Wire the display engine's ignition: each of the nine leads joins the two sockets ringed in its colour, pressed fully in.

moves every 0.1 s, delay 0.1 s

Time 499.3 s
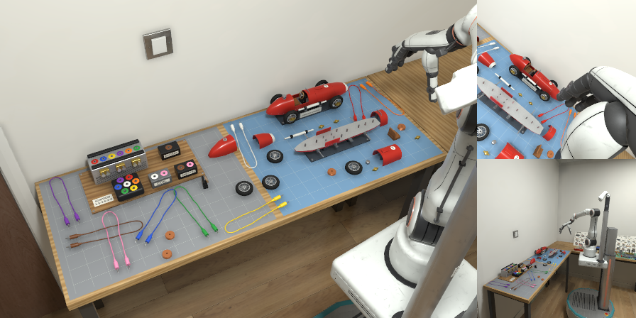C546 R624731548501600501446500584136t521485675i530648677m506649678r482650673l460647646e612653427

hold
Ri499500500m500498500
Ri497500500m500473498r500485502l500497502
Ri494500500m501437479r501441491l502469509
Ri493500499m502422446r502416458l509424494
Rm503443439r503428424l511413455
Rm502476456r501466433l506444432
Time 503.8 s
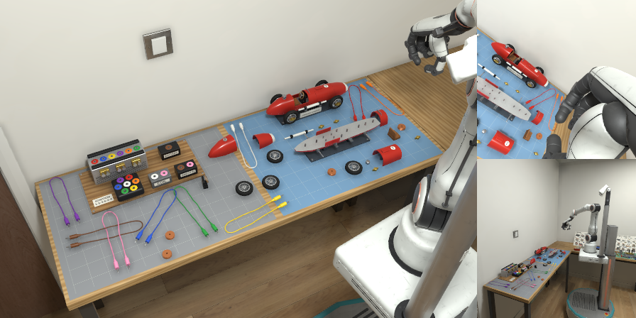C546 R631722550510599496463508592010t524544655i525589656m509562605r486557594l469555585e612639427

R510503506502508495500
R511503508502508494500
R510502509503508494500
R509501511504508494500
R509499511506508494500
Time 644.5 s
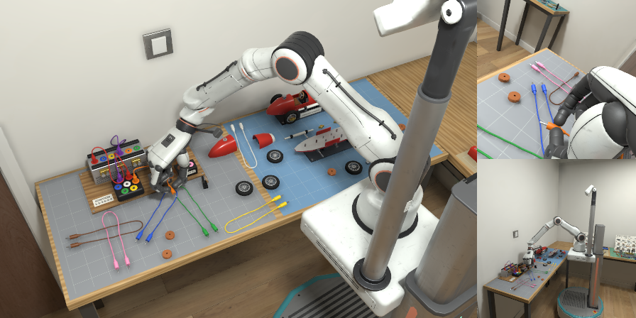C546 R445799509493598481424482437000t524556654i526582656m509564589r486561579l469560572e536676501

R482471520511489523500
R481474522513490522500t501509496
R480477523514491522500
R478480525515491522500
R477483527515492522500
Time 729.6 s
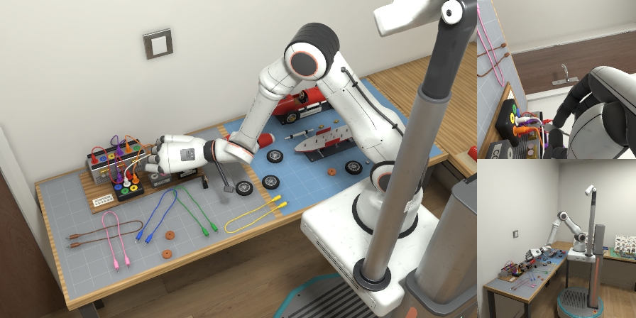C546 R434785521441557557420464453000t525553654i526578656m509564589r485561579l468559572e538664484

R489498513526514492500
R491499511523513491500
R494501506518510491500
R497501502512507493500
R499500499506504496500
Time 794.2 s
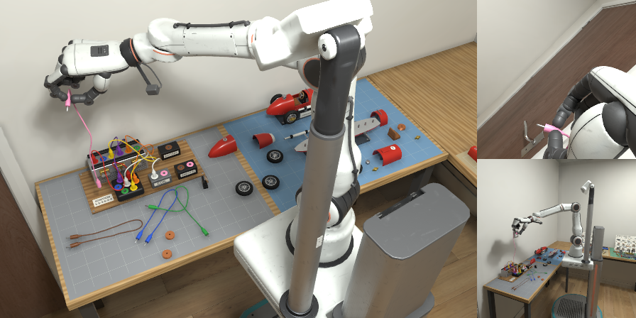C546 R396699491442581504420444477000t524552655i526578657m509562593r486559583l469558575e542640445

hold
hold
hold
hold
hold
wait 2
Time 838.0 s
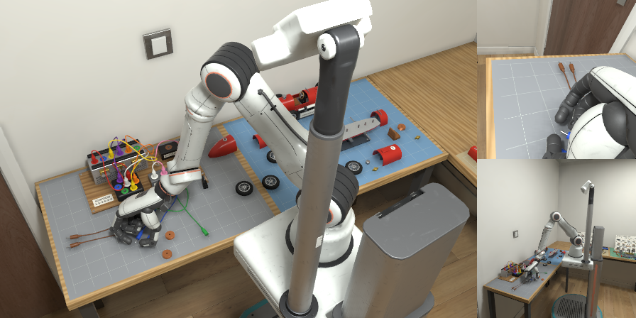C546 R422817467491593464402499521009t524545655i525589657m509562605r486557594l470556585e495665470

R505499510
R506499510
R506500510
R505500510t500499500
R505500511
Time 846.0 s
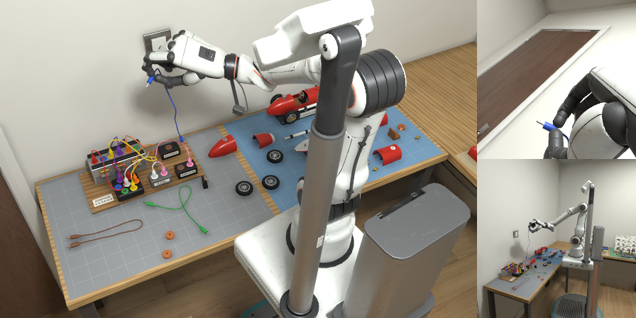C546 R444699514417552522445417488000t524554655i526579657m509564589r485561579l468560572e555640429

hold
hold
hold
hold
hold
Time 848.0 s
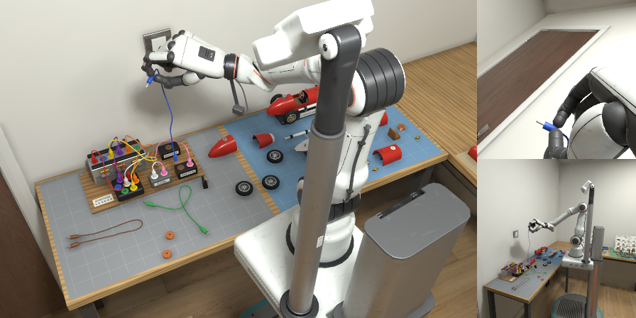C546 R444699514417552522445417488000t524554655i526579657m509564589r485561579l468560572e555640429

hold
hold
hold
hold
hold
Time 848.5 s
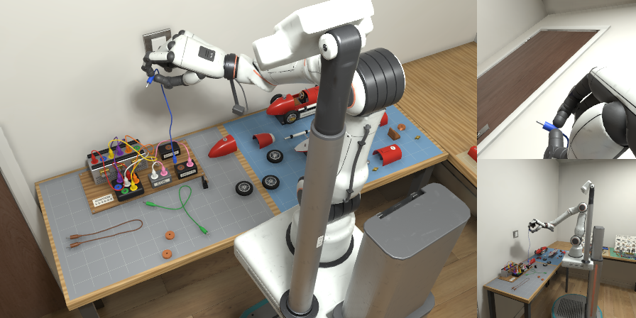C546 R444699514417552522445417488000t524554655i526579657m509564589r485561579l468560572e555640429

hold
hold
hold
hold
hold
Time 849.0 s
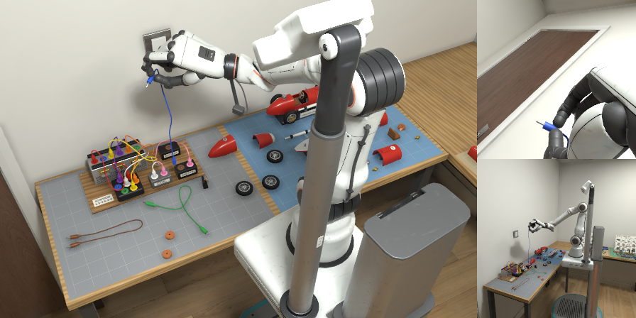C546 R444699514417552522445417488000t524554655i526579657m509564589r485561579l468560572e555640429

hold
hold
hold
hold
hold
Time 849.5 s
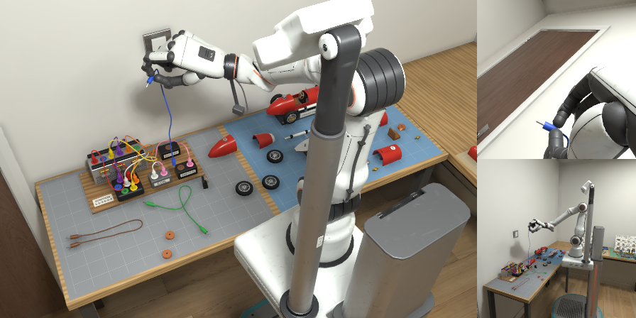C546 R444699514417552522445417488000t524554655i526579657m509564589r485561579l468560572e555640429

hold
hold
hold
hold
hold
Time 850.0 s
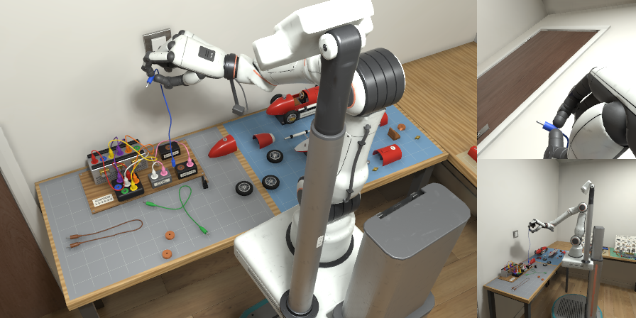C546 R444699514417552522445417488000t524554655i526579657m509564589r485561579l468560572e555640429

hold
hold
hold
hold
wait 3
R494500495499502503500
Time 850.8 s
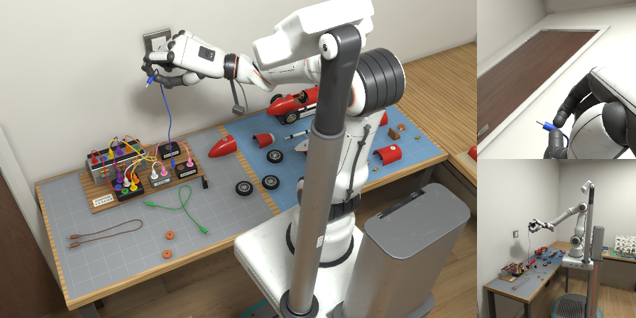C546 R444699514417552522445417488000t524554655i526579657m509564589r485561579l468560572e555640429

R486501491497504507500
R473502489495505509500t502510496i502490494
R461502490495506510500
R456502488494507509500
R458501483494507508500
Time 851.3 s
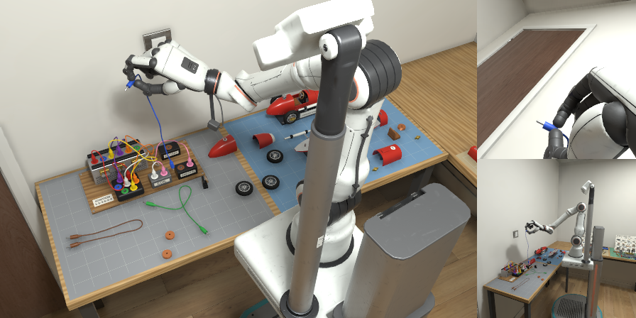C546 R427699508413541526458409501000t524554655i526579657m509564589r485561579l468560572e553639436

R466500475495508506500
R471500467494509505500
R476499464493509504500
R477499463493509503500
R476499463491509501500
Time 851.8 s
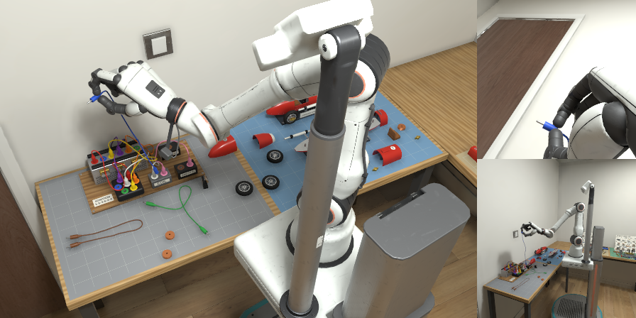C546 R410699491415538536467408520000t524554655i526579657m509564589r485561579l468560572e551639439

R476498463490509499500
R477498462488509498500
R480498462486509497500
R482499461483509495500
R485501461480509493500
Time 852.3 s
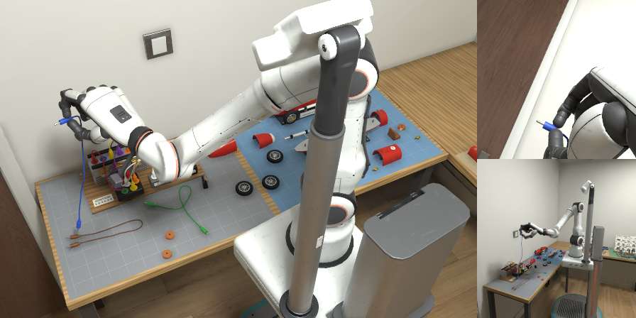C546 R398699470424552539469418548000t524554655i526579657m509564589r485561579l468560572e547639439

R487505462478508491500
R489509464476507489500
R492515470474507488500
R498523481474508487500
R504530494474509486500
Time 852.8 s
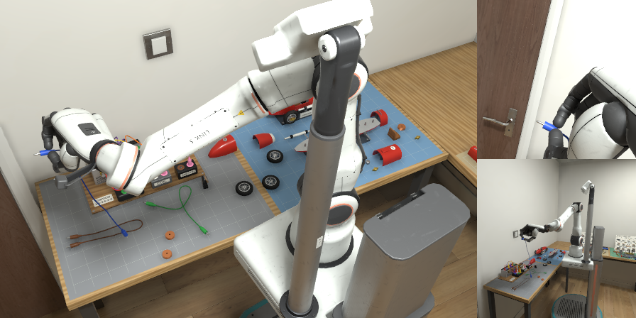C546 R394709451442579519466455583000t524554655i526579657m509564589r485561579l468560572e540640437

R508530507475509487500
R510529517477509488500
R509527523483508489500
R507527527493504488500
R505528530507497486500
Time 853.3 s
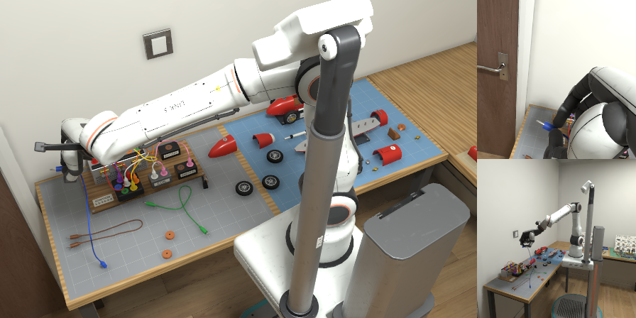C546 R398726459463593497474493596000t524554655i526579657m509564589r485561579l468560572e534641438

R504527531517491484500
R503527533520490483500
R502527535521490484500
R501527536521489483500
R502525536520489483500
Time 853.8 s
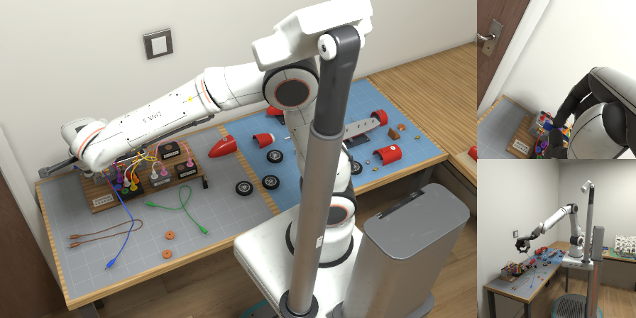C546 R400742479492596526451474583000t524554655i526579657m509564589r485561579l468560572e520644439

R502525536520490483500
R502527536520490482500
R501528535519489481500
R502528536518489481500
R502529535518489481500
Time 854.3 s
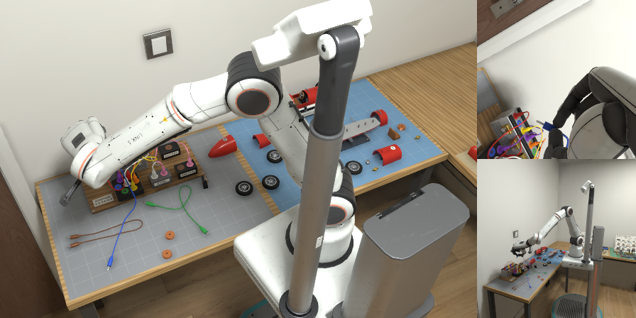C546 R402756501517580557427472562000t524554655i526579657m509564589r485561579l468560572e503652442

R502531533517489480500
R502534531517489479500
R503538526516488479500
R502541517515486479500
R502541509513485480500
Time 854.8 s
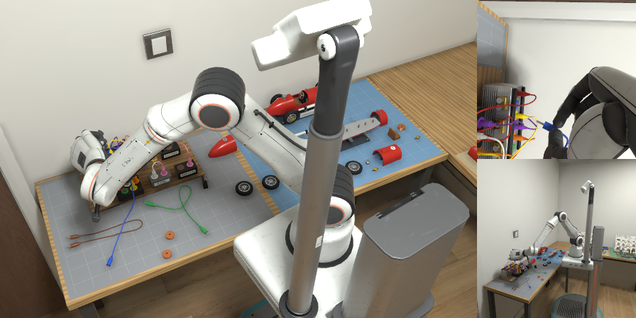C546 R403775517530550582408491539000t524554655i526579657m509564589r485561579l468560572e487666446

R502535502511487483500
R502524499507491488500
R501511498503495495500
hold
R501498499500499501500
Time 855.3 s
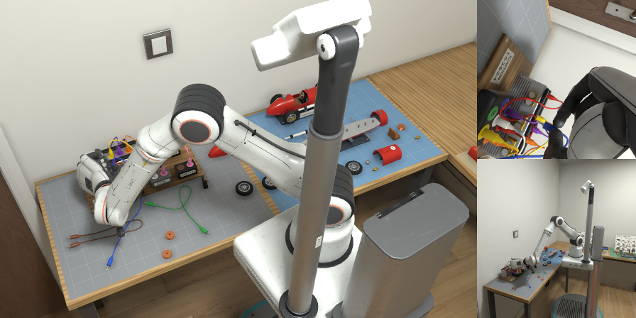C546 R403785518526534590404505526000t524554655i526579657m509564589r485561579l468560572e480673447

hold
hold
hold
hold
hold
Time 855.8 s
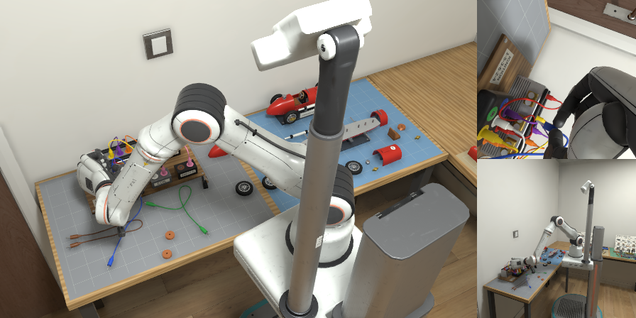C546 R403785518526534590403505525000t524554655i526579657m509564589r485561579l468560572e480673447

hold
hold
hold
hold
hold
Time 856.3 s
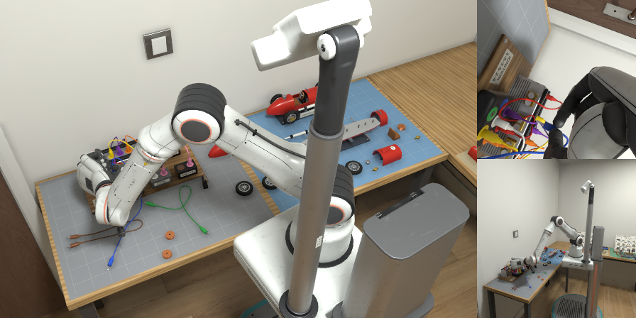C546 R403785518525534590403505525000t524554655i526579657m509564589r485561579l468560572e480673447

hold
hold
hold
hold
hold
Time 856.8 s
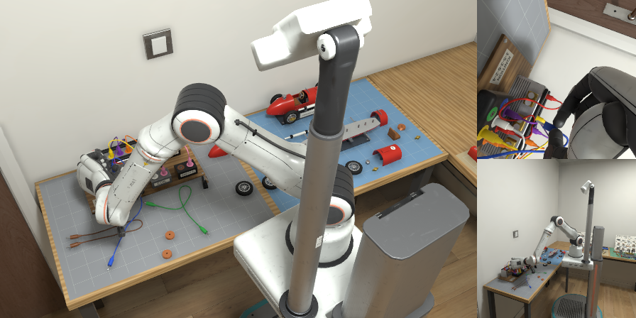C546 R403785518525534590403505525000t524554655i526579657m509564589r485561579l468560572e480673447

hold
hold
hold
R501506499
R501514499501500500500
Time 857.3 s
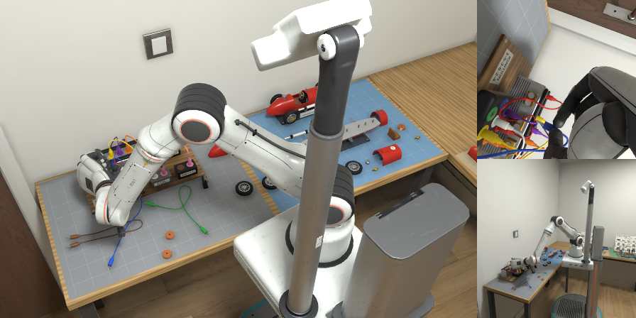C546 R403786518526534590403505525000t524554655i526579657m509564589r485561579l468560572e480674447

R501523498502500500500
R501529498
R501525499501499501500
R501516500
R501509500
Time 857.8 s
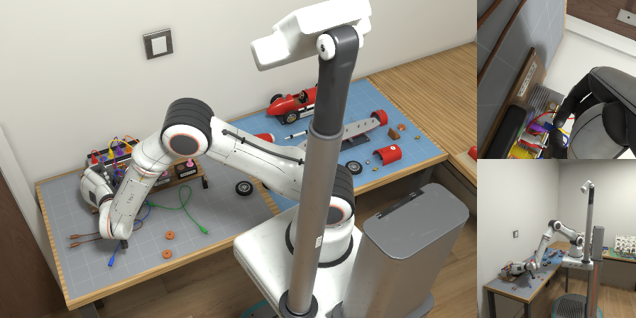C546 R403799518525532591403504525000t524554655i526579657m509564589r485561579l468560572e473684447

R501507500
R501505500
R501503500
R502502499
R502501499
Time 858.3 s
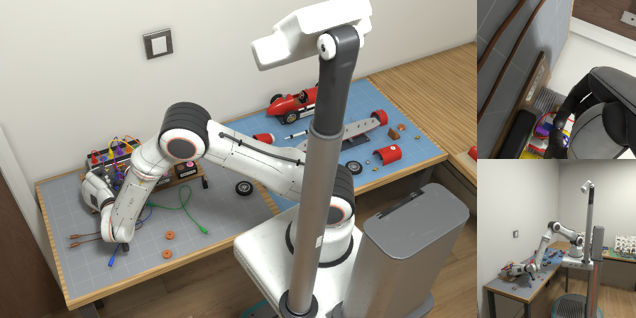C546 R403801518525533591403504525000t524554655i526579657m509564589r485561579l468560572e472686447

hold
hold
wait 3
R502501500t502516491i503485491m500499501r500500501l501499501
R502502500t504524486i505477486
R502502500t504525485i505477485m500500501l501500500
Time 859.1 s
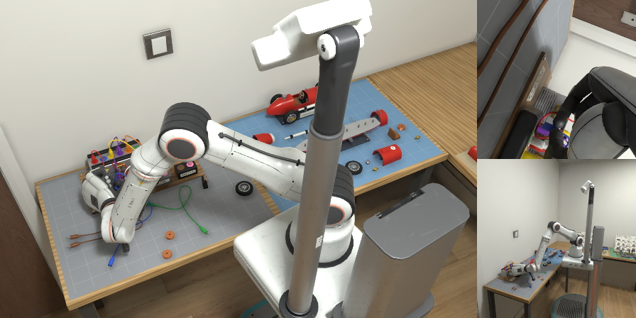C546 R403802518525533591403504525000t524554655i526579657m510563590r485561580l469559573e472686447

Rm500501500r500501499
R502500500i505476485
Rm500500499
R503501500
hold
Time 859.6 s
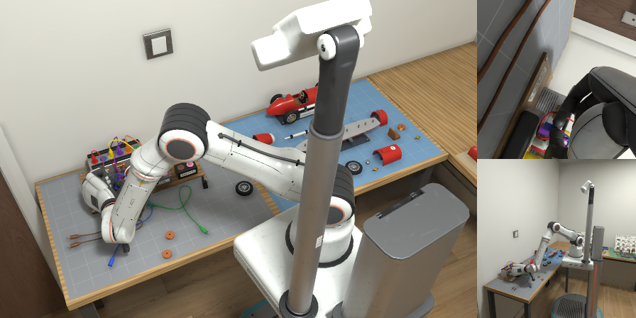C546 R403802518525533591403503525000t524555655i526579657m510564589r486561580l469560573e472686447

hold
R502501499
hold
hold
R503502500500501501500
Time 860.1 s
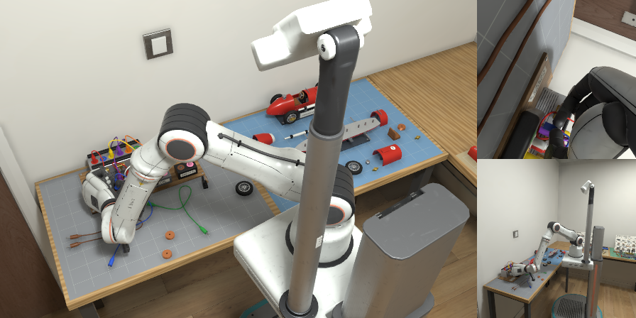C546 R403802518525533591403503525000t524555655i526579657m510564589r486561580l469560573e472687447

R503504500500500502500
R502506499501500502500
R503507499501500502500
R503508499
R503509500500500501500
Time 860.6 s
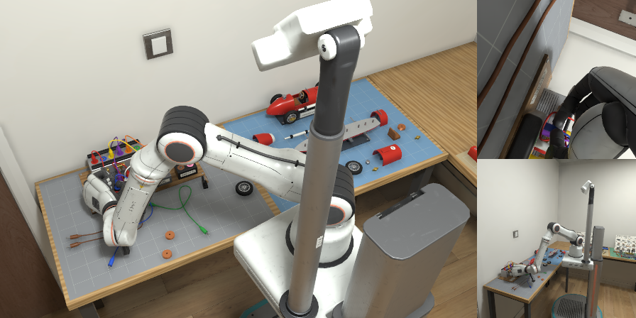C546 R403804518523532592403499525000t523555655i526579657m510564589r486561580l469560573e471689447

R503508499
R503510499500500501500
R503510500
R503510500
hold
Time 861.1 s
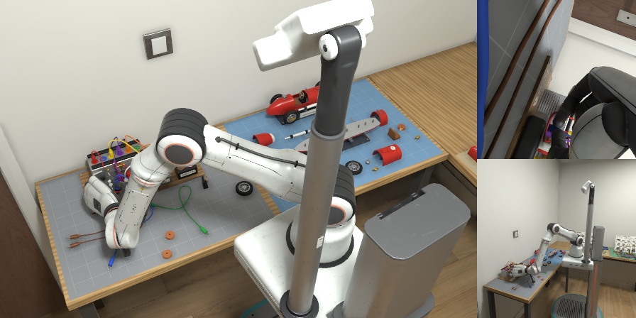C546 R403805518522532592403497525000t520555654i526579658m510564589r486561580l469560573e470690447

hold
hold
R502504500t508522488i505478485m500500501r500499500
R501501500t506509494i502490492m500499507r500498505l500500503
R501500500t505495500i500504497m499498512r501495508l502495507
R501499500t504490500i499509499m499498512r500498508l502496511
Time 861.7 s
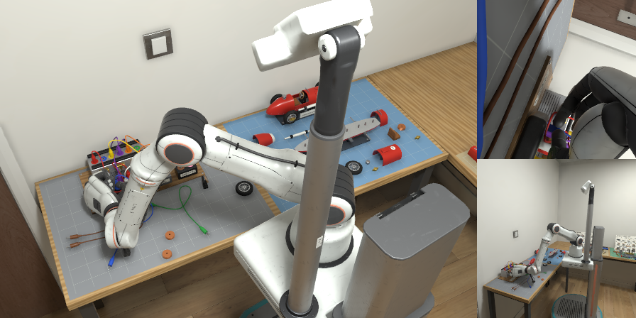C546 R403805518523533592403498525000t521554654i526580656m509562595r486559584l469558576e470689447

Rt504489502i499510500m499500506l501497508
Rt501492501m500500503r500500503l500500505
Rt500497500i499502500m500500503r500500503
R501498500i500499500m500500503r500500503
Rt500501500i500499500m500500503r500500503
